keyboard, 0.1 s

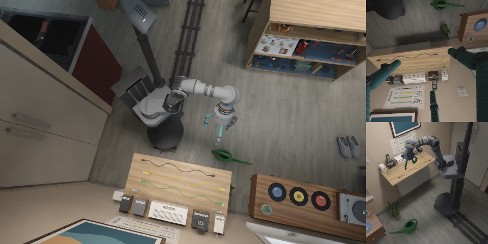R 132 1018 209, -11 91 -39, 90 26 34, 128. Base. Camera 1368, -5 96 26, 100 6 0

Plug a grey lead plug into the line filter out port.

> d3 f10 s26 k2 e2 l1
